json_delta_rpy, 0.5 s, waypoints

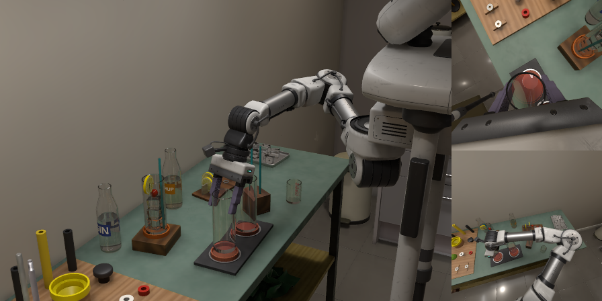R 579 153 1012, 9 37 -93, 97 -26 -1, 59. Base. Camera -40 1275 1701, 44 -81 -39, -88 -47 -1

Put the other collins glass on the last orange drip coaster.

{"arm": {"position": {"x": -0.1, "y": 0.7, "z": -16.5}, "grip": 0.69}}
